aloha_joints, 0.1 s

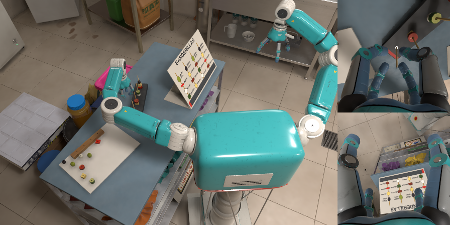R joints 116 55 -69 78 -62 115 146, 439 -204 435, 0 0 -100, 0 100 0, 126, tips 0 -73 123, 72 0 123, 0 72 123, -72 0 123. L joints 67 86 -63 77 -82 90 -2, 465 554 167, 1 -1 -100, 99 -15 1, 29, tips 0 21 123, 22 0 124, 0 -21 123, -21 0 123. Torso joints 482. Base. Camera -608 288 1313, 62 2 -78, -3 -100 -5
[1.173, 1.505, -1.102, 1.346, -1.427, 1.571, -0.035, 0.23, 0.000, 0.021, 0.123, 0.022, 0.000, 0.124, 0.000, -0.021, 0.123, -0.021, 0.000, 0.123, 2.025, 0.965, -1.197, 1.357, -1.084, 2.016, 2.549, 1.00, 0.000, -0.073, 0.123, 0.072, 0.000, 0.123, 0.000, 0.072, 0.123, -0.072, 0.000, 0.123, 0.482, 0.000, 0.000, 0.000]

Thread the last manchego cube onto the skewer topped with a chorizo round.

[1.067, 1.666, -1.091, 1.483, -1.361, 1.495, -0.074, 0.24, 0.000, 0.021, 0.123, 0.022, 0.000, 0.124, 0.000, -0.021, 0.123, -0.021, 0.000, 0.123, 2.025, 0.966, -1.197, 1.358, -1.084, 2.015, 2.550, 1.00, 0.000, -0.073, 0.123, 0.072, 0.000, 0.123, 0.000, 0.072, 0.123, -0.072, 0.000, 0.123, 0.482, 0.000, 0.000, 0.000]
